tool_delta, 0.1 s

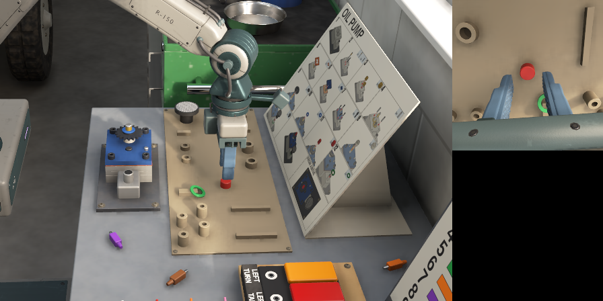R 41 722 1091, 0 100 0, 10 0 -99, 34. Base. Camera 766, 3 53 85, 100 -5 0

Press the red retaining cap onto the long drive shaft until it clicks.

R499499514500500500494 B500500500
